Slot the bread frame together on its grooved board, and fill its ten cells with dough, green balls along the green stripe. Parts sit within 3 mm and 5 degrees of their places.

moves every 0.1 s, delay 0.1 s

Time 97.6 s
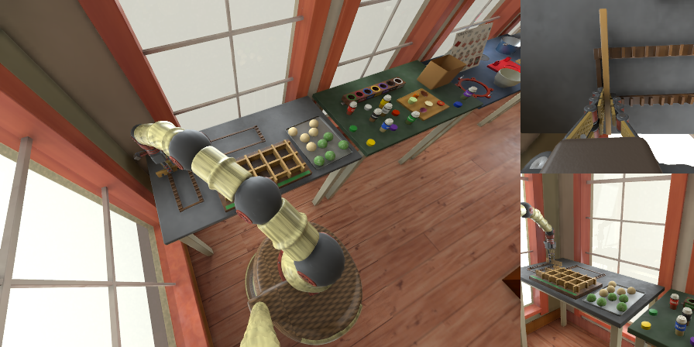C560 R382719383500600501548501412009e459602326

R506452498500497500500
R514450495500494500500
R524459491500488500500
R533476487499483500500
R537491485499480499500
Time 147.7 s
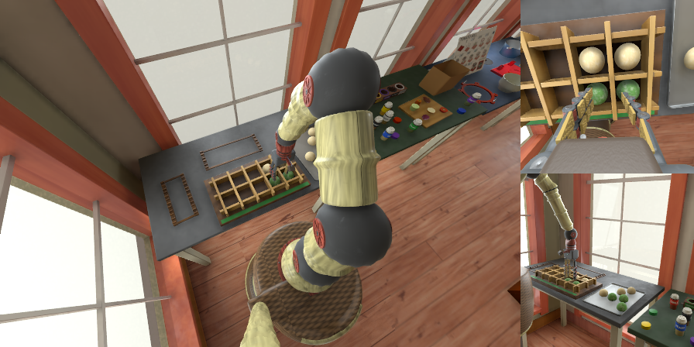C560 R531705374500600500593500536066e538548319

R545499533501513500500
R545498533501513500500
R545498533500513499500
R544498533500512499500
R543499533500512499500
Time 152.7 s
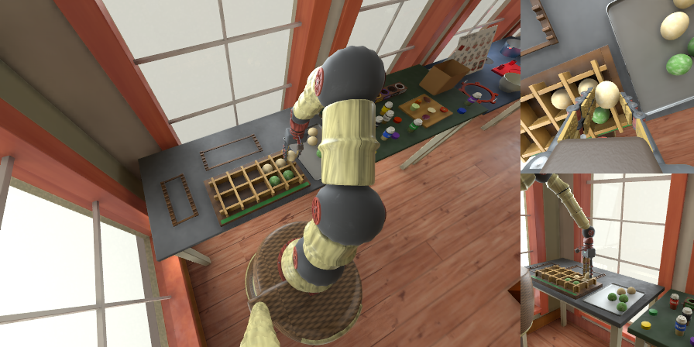C560 R538701393500600501598499517051e540551325

R448500478500490501500
R448501478500490501500
R449500478499490501500
R449501477499491500500
R450500478500491501500
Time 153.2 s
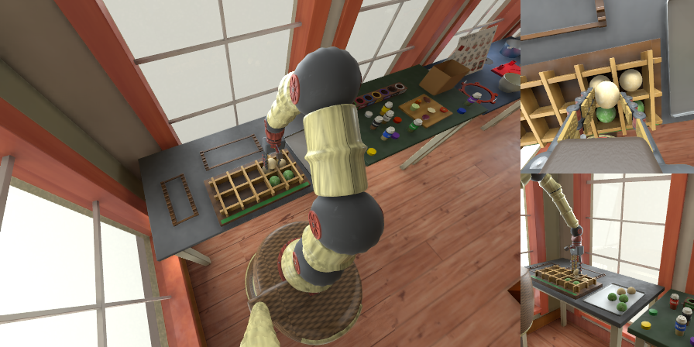C560 R512701382501600501594499534050e528549319

R452501479500491501500
R462499483500492501500
R473499488500494501500
R487499494
R496499498
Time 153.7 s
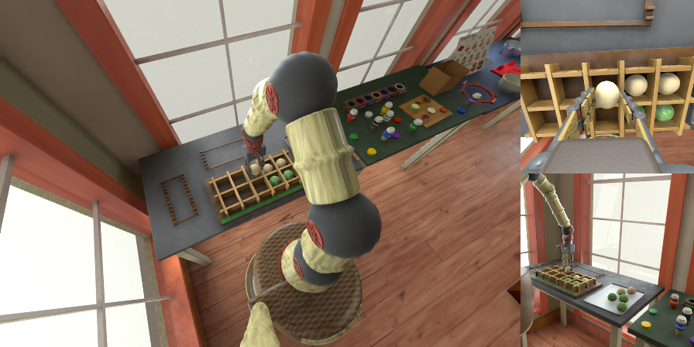C560 R495702375501600501590499544051e520549316

hold
hold
hold
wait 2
R502498500
R503498501
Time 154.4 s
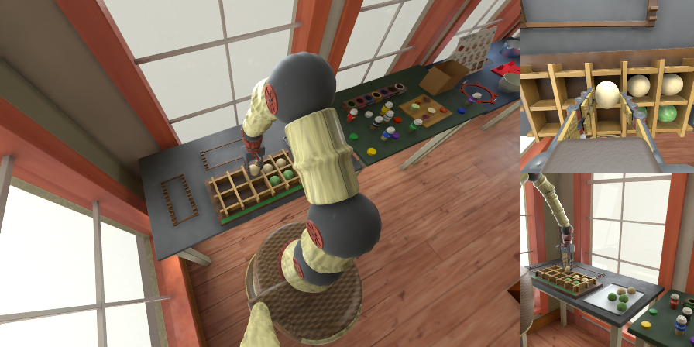C560 R495702375500600501590500544050e520549316

hold
hold
R501498499
hold
R500501499
R500506500
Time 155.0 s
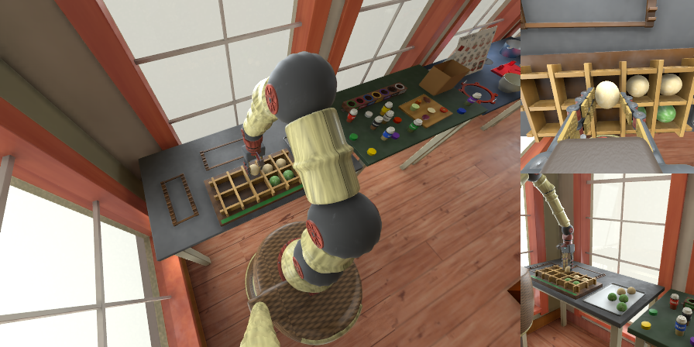C560 R495702375500600501590500544050e520549316

R500511500
R500511500
R500509499500500500508
hold
hold
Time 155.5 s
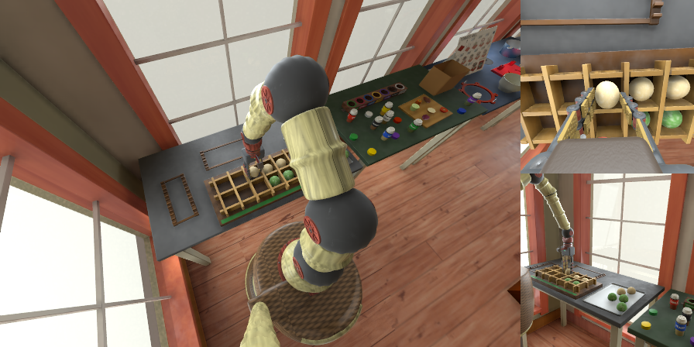C560 R495708375500600501590500544051e518552319

hold
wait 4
R501498500500500500472
hold
hold
R501499499
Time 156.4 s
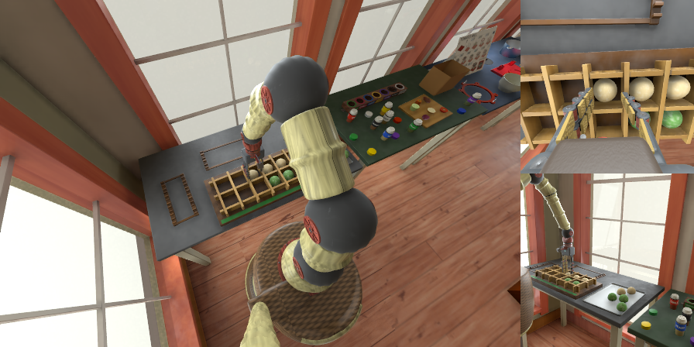C560 R495707375500600501590499544058e518552319

hold
hold
hold
hold
R499499501
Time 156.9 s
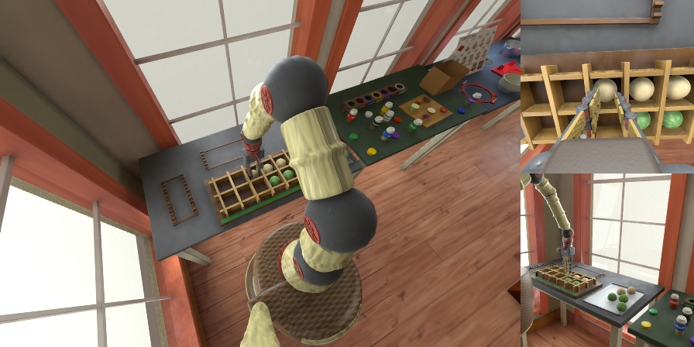C560 R495707375500600501590499544031e518552319

R496500503
R495502503
R497503502
R502502500
R507500501
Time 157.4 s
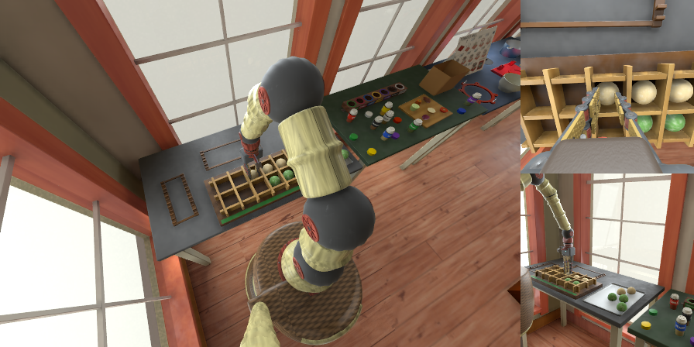C560 R493709376500600501590499544031e517554321

R508495501500500501527
R505488500
R502485500500500500500
hold
R501496500
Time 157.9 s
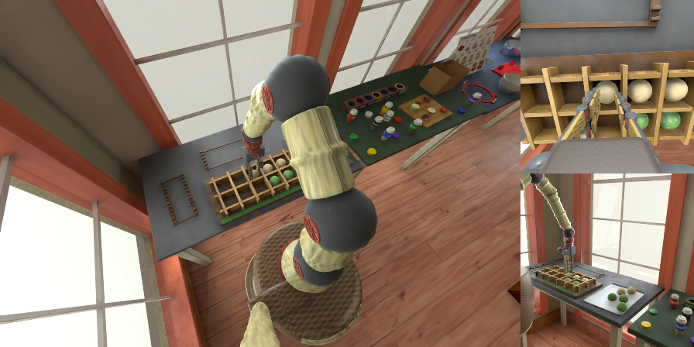C560 R495705376500600501590500544031e519551319

hold
hold
hold
R501498499
hold
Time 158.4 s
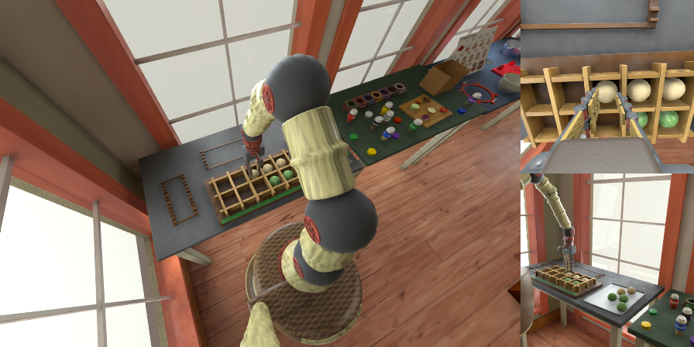C560 R495705377500600500590500544041e519551319

hold
hold
hold
R513498504500500500511
R527498510
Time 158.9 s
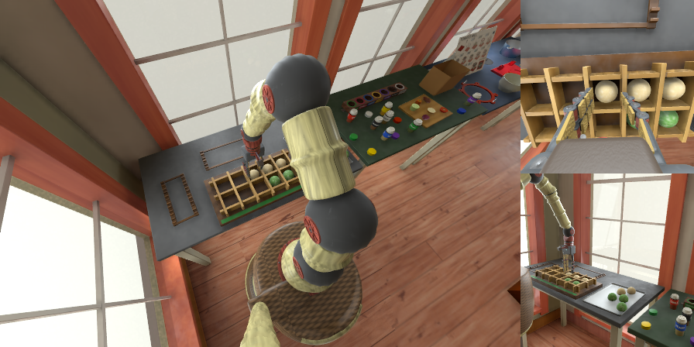C560 R495705377500600500590500544058e520551319

R543498515
R551499518
R555499520
R555499520
R555499520
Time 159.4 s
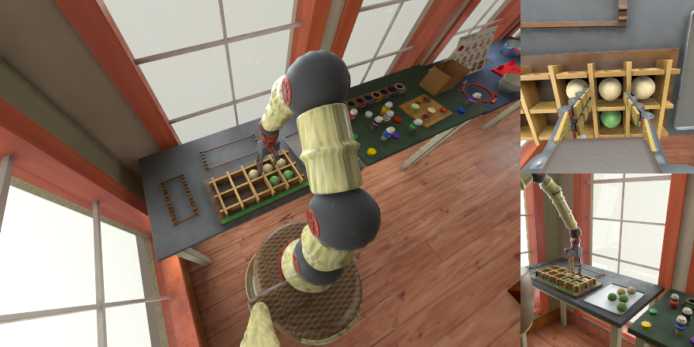C560 R517705385499600500590500544069e531552324

R555499519
R555498520
R554499519
R554499520
R554499520
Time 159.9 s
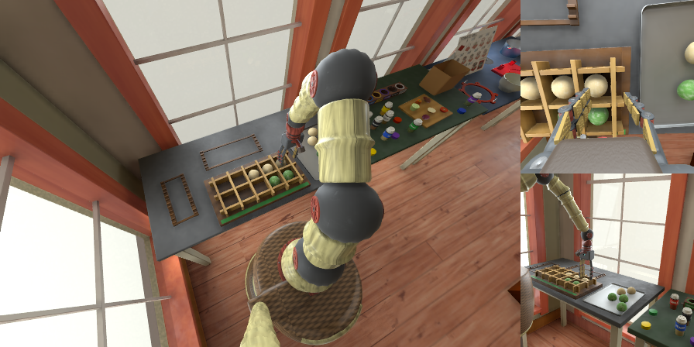C560 R544705396499600500590501544069e544555330

R554498520
R554499519
R554498520
R554499519
R553499519
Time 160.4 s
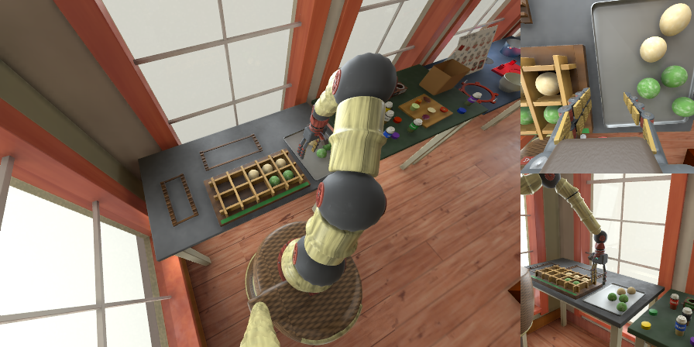C560 R571705406499600500590500544069e557561336

R550499518
R540498515
R528498510
R514497505
hold
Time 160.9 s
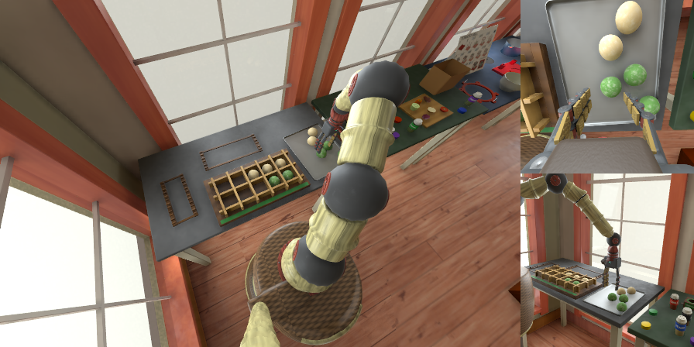C560 R591705414500600500590500544069e566566339

R499498499501500500500
hold
hold
hold
hold
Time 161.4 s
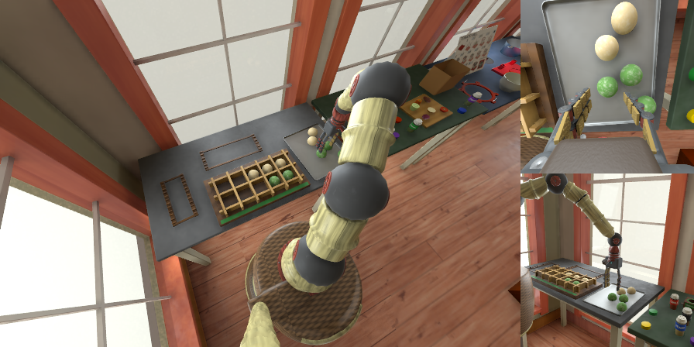C560 R591705414500600501590500544069e566566339

hold
R498498498
hold
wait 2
R500507499
R501516499
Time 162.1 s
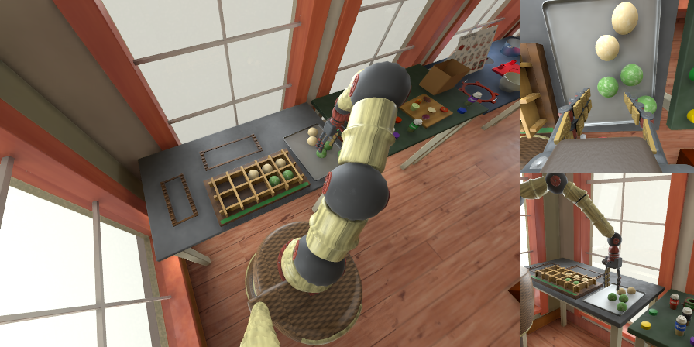C560 R591706415500600501590500544069e566566340

R502526498
R502527499
R500525498
R500517498500500499481
R499509498
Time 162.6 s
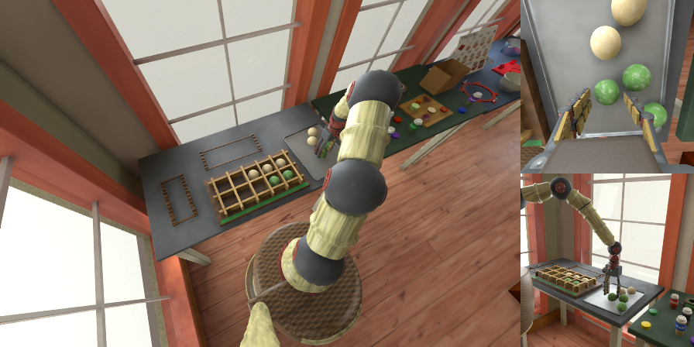C560 R591719414500600500590500544069e568574344

R499504499
hold
hold
hold
hold
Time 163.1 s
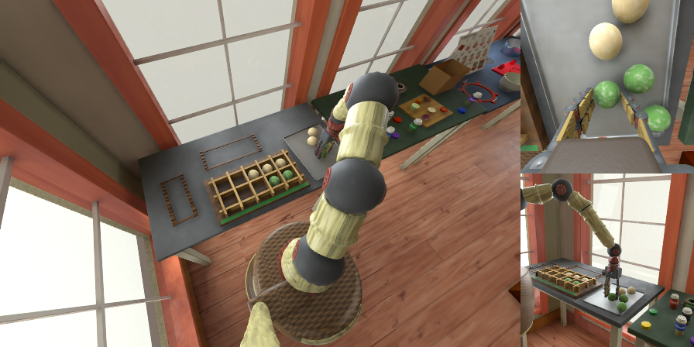C560 R591720414500600500590500544053e568575345

hold
hold
hold
R499484498
R498469497
R492453494
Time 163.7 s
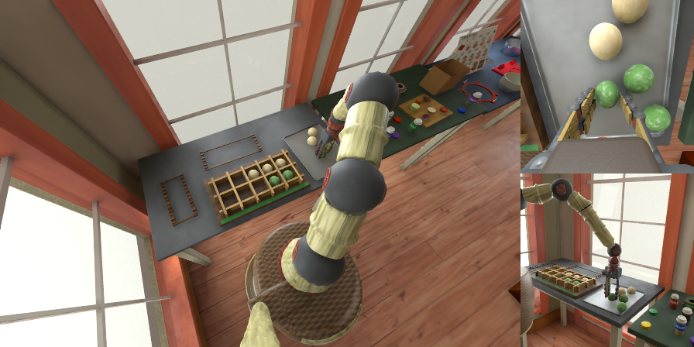C560 R591717414500600500590500544050e567571343

R482450487
R468460479
R457475473
R450490468
R449496467
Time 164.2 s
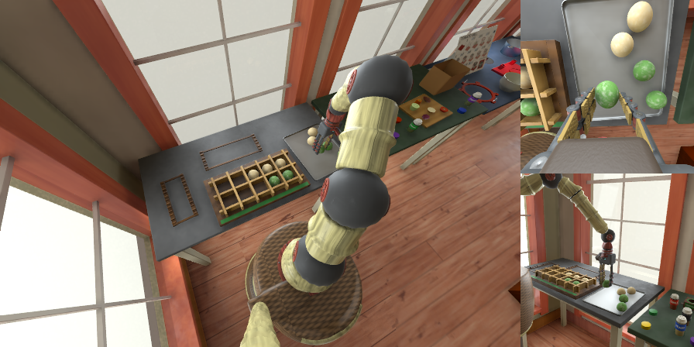C560 R578700405501600501590499544050e557556331

R449500466
R450500466
R450499466
R449499466
R449500466
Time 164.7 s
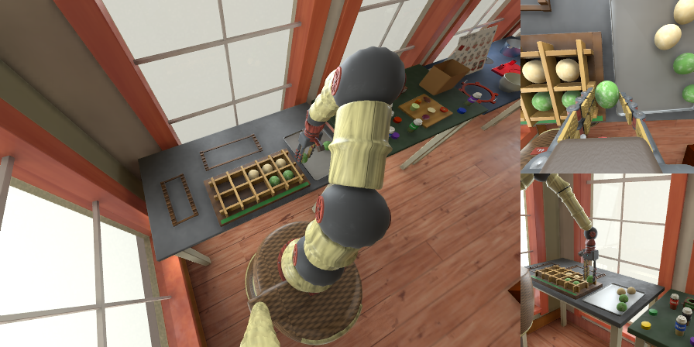C560 R553700389501600501590499544050e545549321

R449500466
R449500466
R449500467
R450500467
R450500466
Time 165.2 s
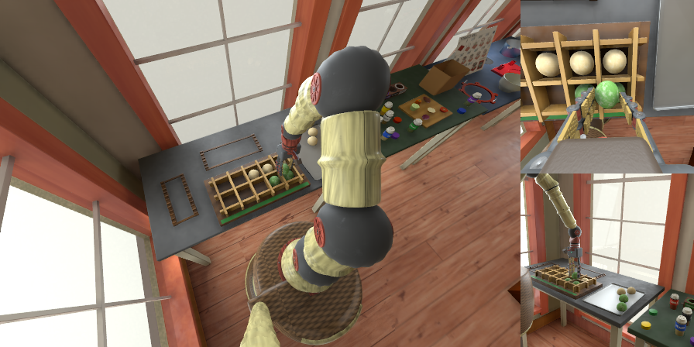C560 R528701373501600501590499544050e534546313

R450500467
R452500469
R461500475e482498494
R472500482e486498498
R486499490
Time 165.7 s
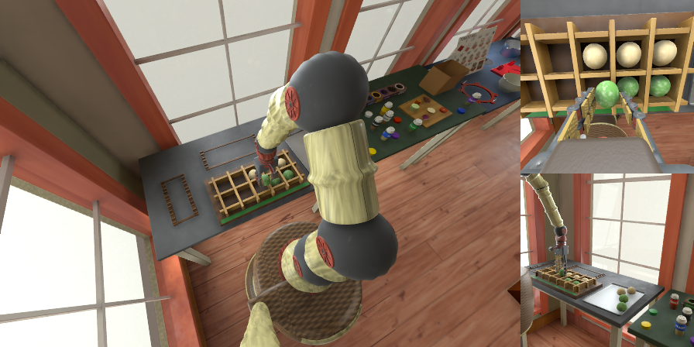C560 R507702358501600501590499544050e525544307

R496499496
hold
hold
hold
hold
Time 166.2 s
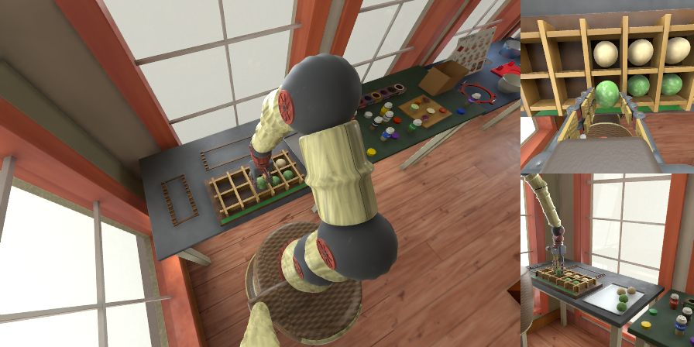C560 R504703357500600500590500544050e525544306

hold
R502499500
hold
hold
R501498500
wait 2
R501504499
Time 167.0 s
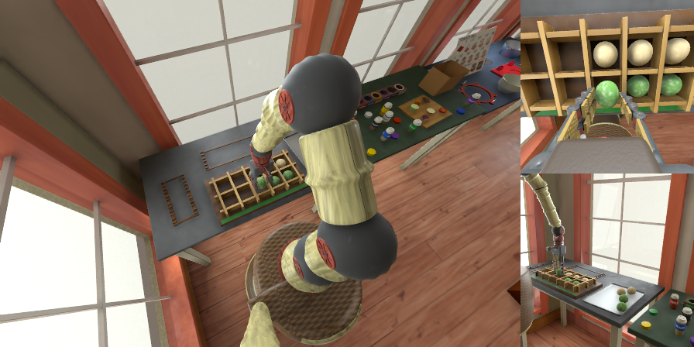C560 R504703357500600500590500544050e525544307

R501509500
R500512500
R500511500501500500508
R501506499
hold
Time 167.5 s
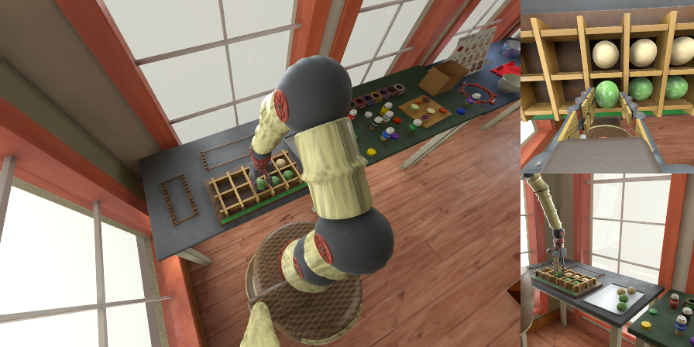C560 R504708357500600501590499544050e523547310

hold
hold
hold
hold
hold
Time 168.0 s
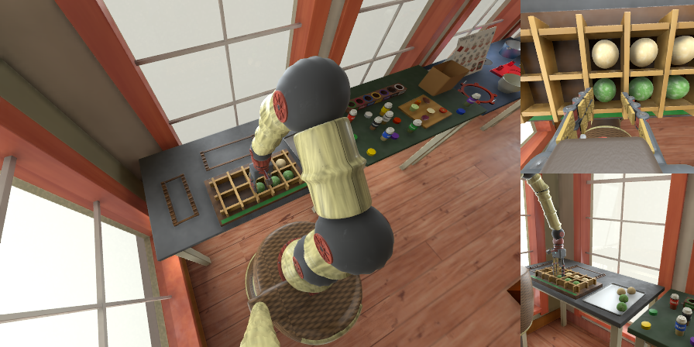C560 R504708357500600501590499544058e523547310

R501499499500500501472
hold
hold
hold
hold
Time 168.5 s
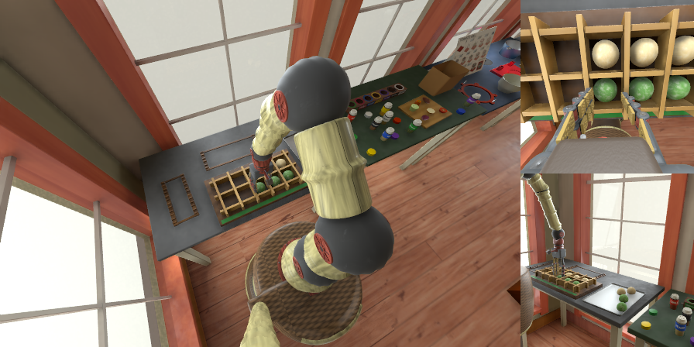C560 R504708357500600501590500544056e523547310

hold
hold
hold
hold
hold
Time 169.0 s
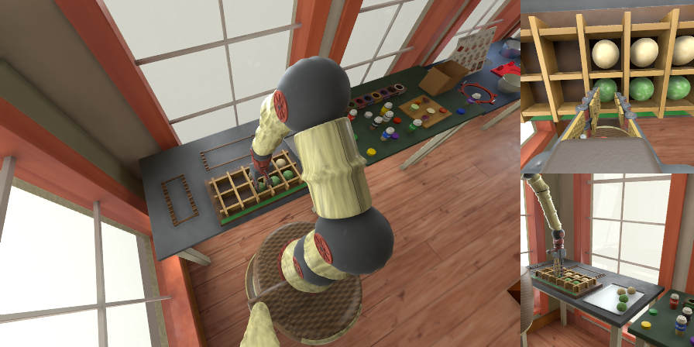C560 R504708357500600501590500544030e523547310

R499499501
R495501503
R494502504
R497503502
R502502501500500500500
R507500500
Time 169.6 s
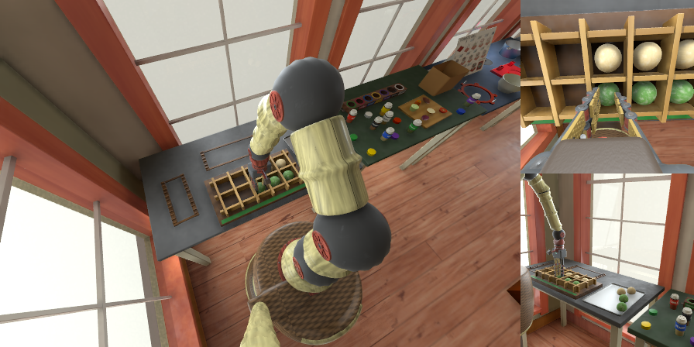C560 R502710358500600501590500544030e522549312

R507495500500500500528
R505488500
R502485500
hold
R501496499
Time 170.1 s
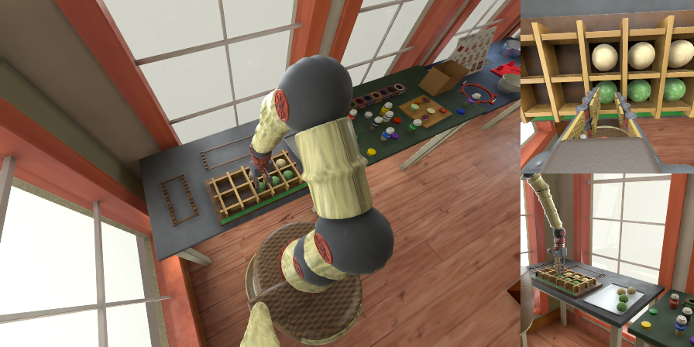C560 R504706358500600501590500544033e524546310

hold
hold
hold
hold
R511499510500500500510
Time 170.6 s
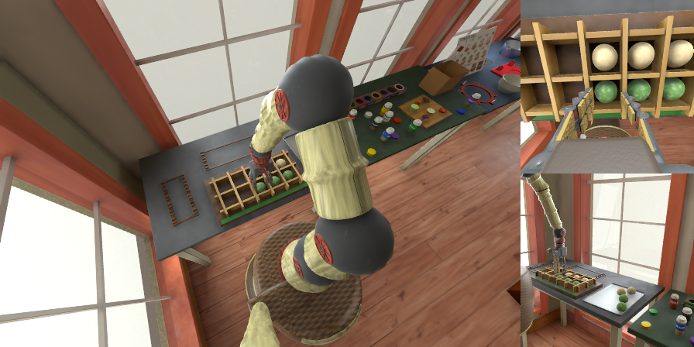C560 R504706358500600501590500544058e524546309

R523499521
R535499534
R541499539
R544498542
R545499542
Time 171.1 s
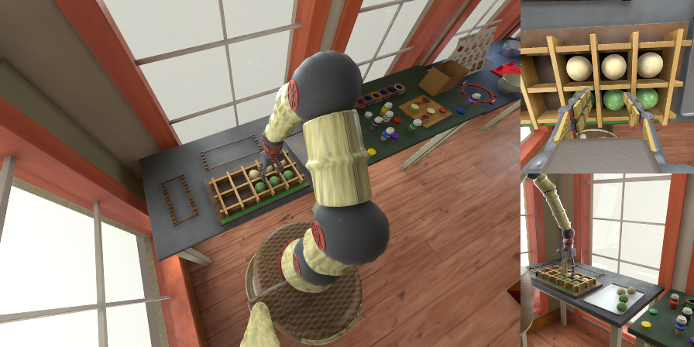C560 R519706374499600500590501544068e531549318

R545498542
R545499543
R544499543
R544499543
R544498542
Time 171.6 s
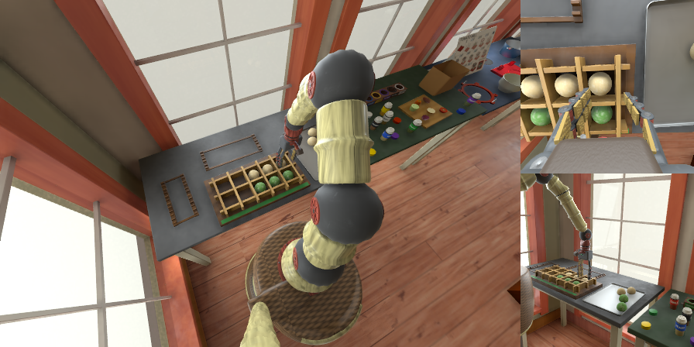C560 R541706396499600500590501544068e541556330

R544498542
R544498542
R543499542
R543499542501500500500
R543498542
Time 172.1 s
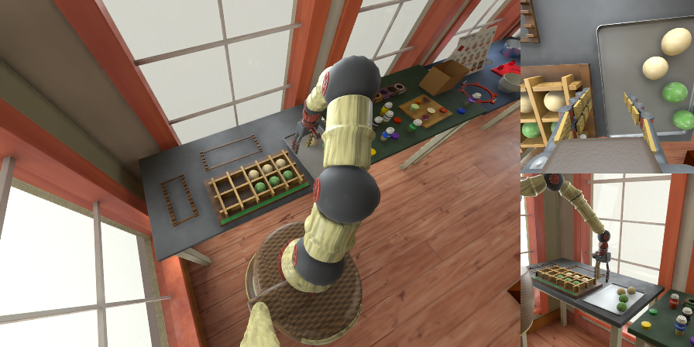C560 R563706417499600500590501544068e552565341

R543498542
R540498540
R532498532
R523498522
R512498511
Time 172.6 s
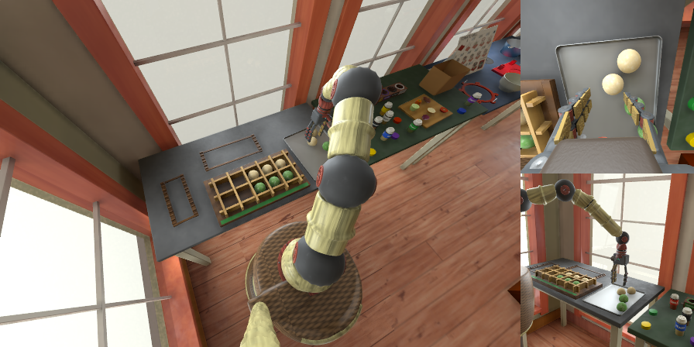C560 R580706435499600500590501544068e561577350

hold
hold
hold
hold
hold
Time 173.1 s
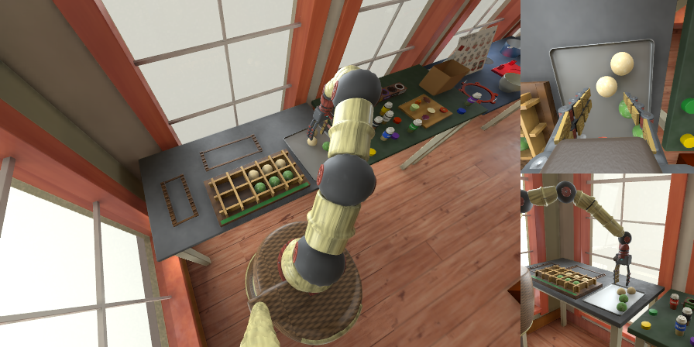C560 R581706437500600500590500544068e562577351

R498498498
hold
hold
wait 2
R500507499
R500517499
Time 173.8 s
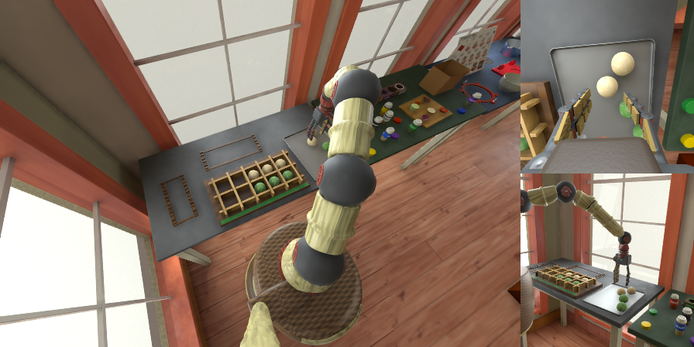C560 R581706436500600501590500544068e562578352

R500526498
R500527499
R500524498
R499517499500500499482
R499509498
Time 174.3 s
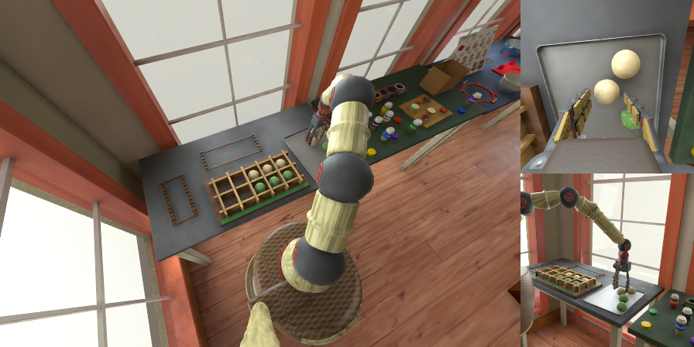C560 R581719436499600500590500544068e562585355

R499504499501500500500
hold
hold
hold
hold
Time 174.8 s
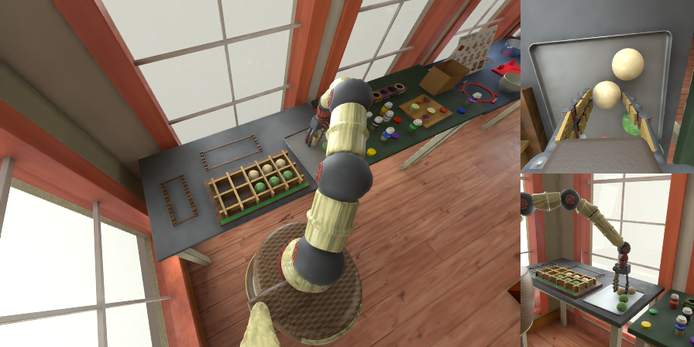C560 R581721436500600501590500544057e562586356

hold
hold
hold
hold
R499485498
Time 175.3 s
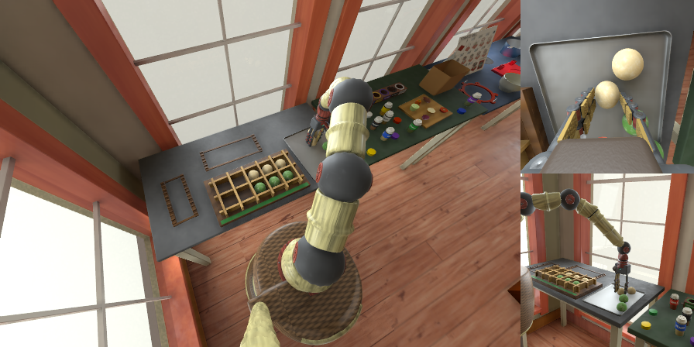C560 R581721436500600501590500544051e562586356

R498470498
R492453495
R483449488
R469459479
R458474472
